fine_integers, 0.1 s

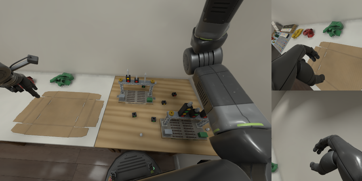R 435 -32 627, 54 49 -69, 55 41 73, 31, tips 14 23 124, 24 70 125, 6 70 125, -10 40 66, -22 39 59. L 477 407 230, -1 1 -100, -77 -63 1, 49, tips 15 -15 125, 24 -79 125, 7 -79 126, -10 -40 66, -21 -39 60. Base. Head -11 46. Camera 106 -14 584, 63 -13 -76, -19 -98 1
43510,-3212,62688,11465,23779,10582,3144,1438,2346,12438,2362,6971,12532,639,7009,12550,-1025,3985,6611,-2168,3888,5948,47723,40723,23049,28384,-13463,-240,4899,1478,-1499,12478,2392,-7897,12549,669,-7898,12600,-980,-4038,6616,-2136,-3949,5966,0,0,0,-1926,7962

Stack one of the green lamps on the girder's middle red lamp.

43517,-3212,62690,11473,23777,10595,3172,1453,2338,12437,2362,7025,12532,637,7013,12547,-1029,3992,6608,-2117,3937,5918,46606,35516,20966,27859,-14508,-233,4983,1490,-1480,12477,2389,-7882,12546,669,-7969,12501,-986,-4003,6562,-2117,-3950,5972,-6,0,2,-1922,7962
